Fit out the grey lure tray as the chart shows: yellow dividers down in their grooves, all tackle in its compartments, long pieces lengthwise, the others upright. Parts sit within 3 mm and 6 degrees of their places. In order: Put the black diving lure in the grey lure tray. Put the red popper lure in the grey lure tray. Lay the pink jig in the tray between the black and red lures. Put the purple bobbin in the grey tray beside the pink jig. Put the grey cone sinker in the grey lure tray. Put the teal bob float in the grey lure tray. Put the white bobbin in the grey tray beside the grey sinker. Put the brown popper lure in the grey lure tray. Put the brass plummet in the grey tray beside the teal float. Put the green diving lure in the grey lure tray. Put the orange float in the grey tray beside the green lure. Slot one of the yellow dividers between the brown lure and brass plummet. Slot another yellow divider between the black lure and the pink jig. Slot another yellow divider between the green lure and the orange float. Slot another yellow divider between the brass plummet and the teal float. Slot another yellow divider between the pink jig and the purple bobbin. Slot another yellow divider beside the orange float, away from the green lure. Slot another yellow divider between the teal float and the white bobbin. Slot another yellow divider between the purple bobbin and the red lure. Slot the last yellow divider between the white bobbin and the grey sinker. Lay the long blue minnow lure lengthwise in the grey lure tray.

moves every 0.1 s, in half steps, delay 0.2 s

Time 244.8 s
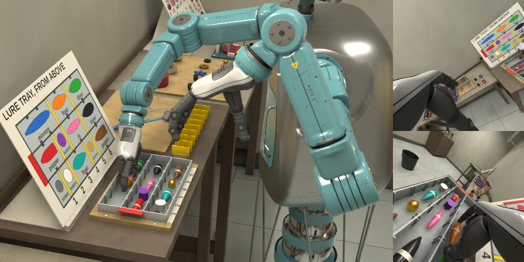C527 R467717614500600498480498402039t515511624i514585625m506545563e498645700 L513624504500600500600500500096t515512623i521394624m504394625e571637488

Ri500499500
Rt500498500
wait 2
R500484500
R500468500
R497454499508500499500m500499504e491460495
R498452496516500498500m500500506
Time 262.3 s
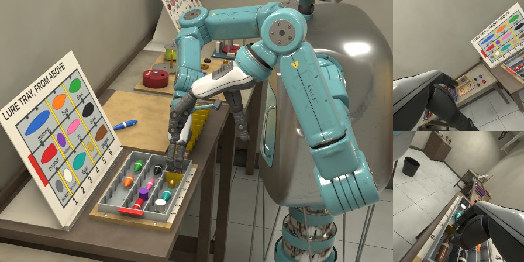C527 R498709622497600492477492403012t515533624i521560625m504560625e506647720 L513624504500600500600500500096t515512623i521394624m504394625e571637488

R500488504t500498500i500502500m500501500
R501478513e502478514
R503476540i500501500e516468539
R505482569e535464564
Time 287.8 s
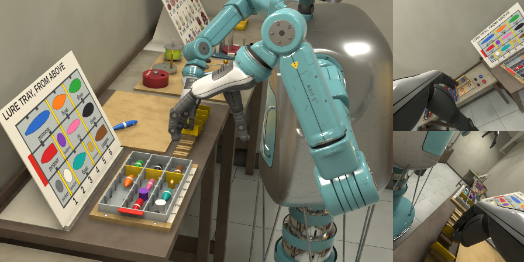C527 R504707680499600492479491403000t515540624i521553625m504552625e550631756 L513624504500600500600500500096t515512623i521394624m504394625e571637488

R487464417
R485480400e398486457
R484492392500500500500
R485498389
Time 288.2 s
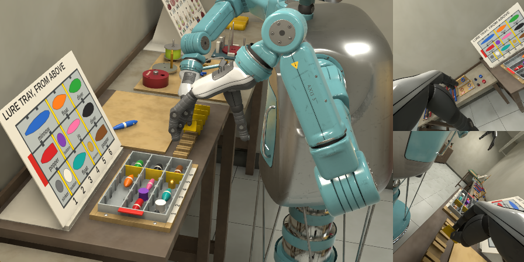C527 R502699667499600492479492403000t515540624i521553625m504552625e542629754 L513624504500600500600500500096t515512623i521394624m504394625e571637488

R487500389
R486500391
R486500391
R486500391498500501500e429520410
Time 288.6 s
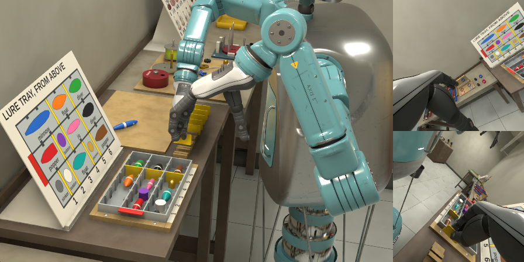C527 R499699647499600493479493403000t515540624i521553625m504552625e519629740 L513624504500600500600500500096t515512623i521394624m504394625e571637488

R484502392e437520405
R483506397e449520406
R486512413
R490518433
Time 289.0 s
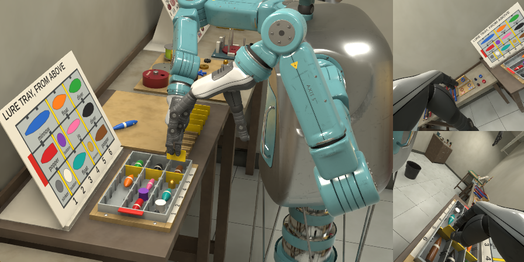C527 R496699621499600492479492402000t515540624i521553625m504552625e503633721 L513624504500600500600500500096t515512623i521394624m504394625e571637488

R494522464
R497520486
R499512498
hold
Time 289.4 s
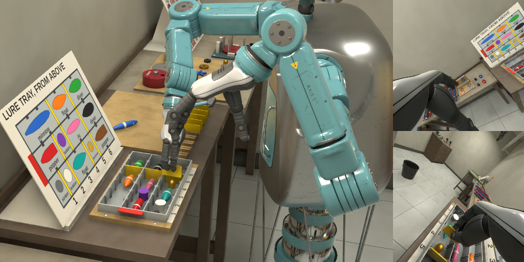C527 R494703609499600492479492403000t515540624i521553625m504552625e498637706 L513624503500600500600500500096t515512623i521394624m504394625e571637488

hold
hold
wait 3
R500504500501496502500
R498506501503492501500
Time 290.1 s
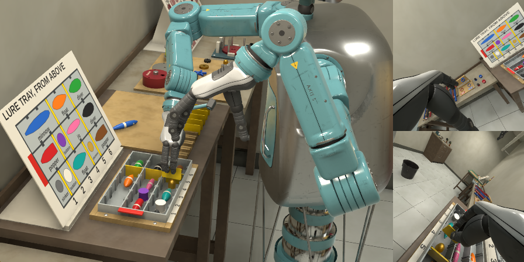C527 R494704609498600492479492403000t515540624i521553625m504552625e498639706 L513624504500600500600500500096t515512623i521394624m504394625e571637488

R498506501503494501500
R500506500
R502508499
R500510500
